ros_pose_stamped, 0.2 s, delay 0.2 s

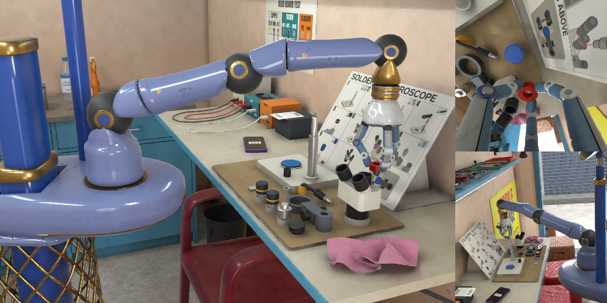R 699 -72 125, -1 -8 -100, 87 -49 3, 27, tips 0 -24 147, 13 8 145, -21 14 147. Base. Camera 397 -1118 507, -4 95 -32, 100 4 -1
pose: {position: {x: 0.6988, y: -0.0719, z: 0.1254}, orientation: {x: 0.862, y: 0.505, z: -0.026, w: 0.032}}
gripper: {position: 0.0268}
thumb: {thumb_x: 0.0000, thumb_y: -0.0236, thumb_z: 0.1466}
index: {index_x: 0.0134, index_y: 0.0081, index_z: 0.1447}
middle: {middle_x: -0.0210, middle_y: 0.0135, middle_z: 0.1467}
base: {forward: 0.0000, left: 0.0000, turn_left: 0.000}

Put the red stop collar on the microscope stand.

pose: {position: {x: 0.6659, y: 0.0079, z: 0.1810}, orientation: {x: 0.868, y: 0.496, z: -0.033, w: 0.024}}
gripper: {position: 0.0121}
thumb: {thumb_x: 0.0000, thumb_y: -0.0092, thumb_z: 0.1407}
index: {index_x: 0.0047, index_y: 0.0032, index_z: 0.1409}
middle: {middle_x: -0.0054, middle_y: -0.0013, middle_z: 0.1377}
base: {forward: 0.0000, left: 0.0001, turn_left: 0.000}
